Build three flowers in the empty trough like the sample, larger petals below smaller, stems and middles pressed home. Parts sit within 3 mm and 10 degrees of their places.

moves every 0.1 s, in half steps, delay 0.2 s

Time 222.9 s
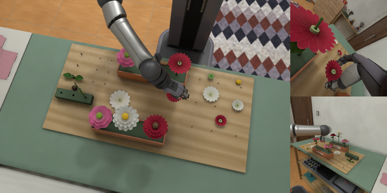C571 R524733336500600499594500466061t513503605i520576605m505577605r491535551e469678406

R514370543502526500500
R519382559502524500500
R523408574500522500500
R524438580500516500500
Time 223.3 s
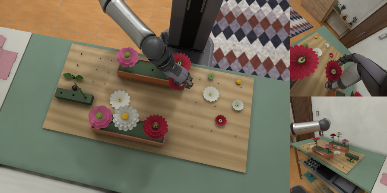C571 R525710341500600500588500452061t513503605i520576605m505577605r491535551e465667412

R522468577500512500500
R518488567
R512502543502504500500
R508508520
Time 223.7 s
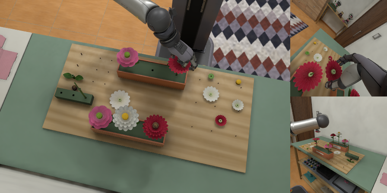C571 R528699354500600499583499444060t513503605i520576605m505577605r491535551e461659420

R506510503
hold
R504506499
hold
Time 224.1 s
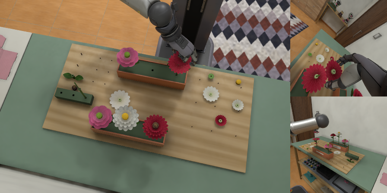C571 R529700357500600500582500443060t513504605i520576605m505577605r491535551e459659423

hold
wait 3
Rt501504500i499497501m500498500
hold
hold
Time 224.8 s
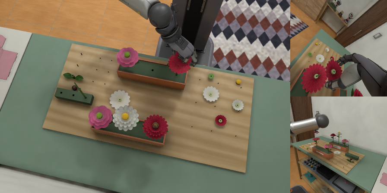C571 R529700357500600500582500443059t513504605i520576605m505576605r491535551e459659423

R503514515
R501528525e482528519
R498546530
R499556526
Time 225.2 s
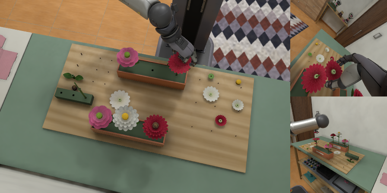C571 R529700357500600500582500443059t513504605i519576606m505576605r491535551e459659423

R501552516
R502538509
R505520505
R505512505
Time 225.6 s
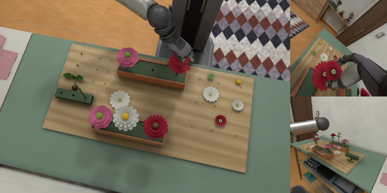C571 R528709361500600500582500443058t513505605i519575606m505576605r491535551e457663425

R503506505
R502504502
R502502498t499503500
R506502499
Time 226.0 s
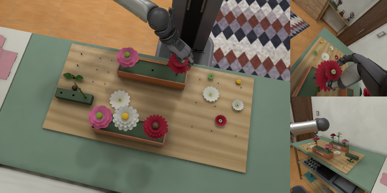C571 R528712362500600500582500443058t513505605i519575606m505576605r491535551e457664426

hold
R506504503
hold
R502504502
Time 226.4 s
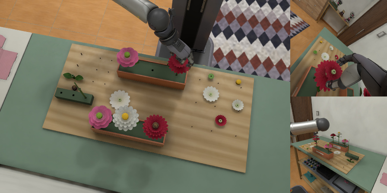C571 R528712361500600500582500443058t512505605i519575606m505576605r491535551e457664425

R502502500
R504502499
R506504501
R506506503
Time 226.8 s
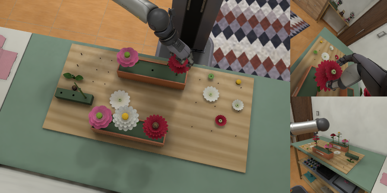C571 R528712361500600500582500443058t512505605i519575606m505576605r491535551e457664425

R503506505
Ri501498500
hold
Ri500498500
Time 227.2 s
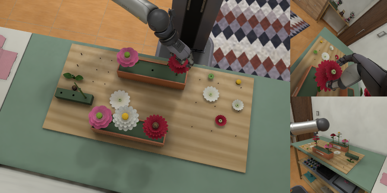C571 R528713361500600500582500443058t512505605i519575606m505575605r491535551e457664425

hold
hold
R506508503
R506514503
R506522503
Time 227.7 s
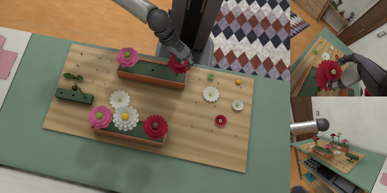C571 R528713361500600500582500443057t512505605i520575606m505575605r491535551e457664425

R504524503
R504520503
hold
hold
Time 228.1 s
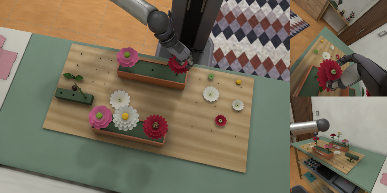C571 R528716362500600500582500443057t512505605i520575606m505575605r491535551e457665425

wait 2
Rt501503500
hold
Rt500501500i500499500
Rt500499500i500501500m500501500
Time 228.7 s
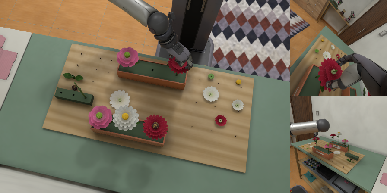C571 R528717362500600500582500443057t512505605i520575606m505575605r491535551e457665425

Rt500497500i500502500m500503500
Rt500496500i500504500m500504500
Rt500495500i500505500m500505500
Rt500490500i500508500m500509500r500499502
